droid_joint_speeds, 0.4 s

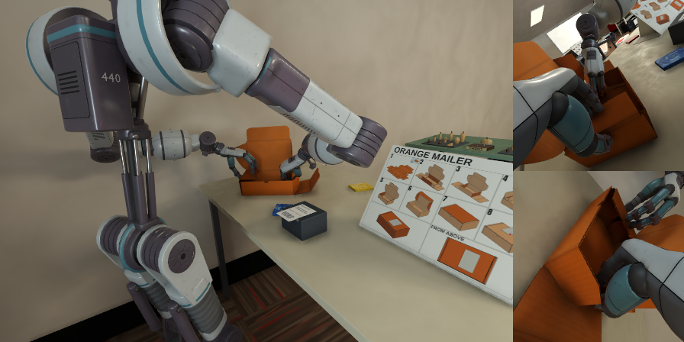R joints 52 35 -64 79 90 -47 -94, 714 -80 31, 46 13 -88, -27 96 0, 0, tips 20 47 152, 32 64 153, 6 64 153. L joints 35 47 -48 98 90 -39 -49, 610 121 90, 16 -30 -94, -37 86 -34, 48, tips 24 -24 153, 30 -92 155, 6 -92 154. Torso joints 571. Base. Camera -433 -581 481, 82 50 -29, 50 -86 -9

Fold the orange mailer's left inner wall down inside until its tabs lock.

[0.00, 0.00, 0.00, 0.00, -0.01, 0.00, 0.01, 1.00, 0.000, 0.000, 0.000, 0.000, 0.000, 0.000, 0.000, 0.000, 0.000, 0.26, -0.07, -0.22, -0.03, -0.44, -0.35, 0.41, 0.64, -0.002, -0.004, 0.001, 0.000, 0.009, -0.001, 0.000, 0.003, -0.001, 0.000, 0.000, 0.000, 0.000]
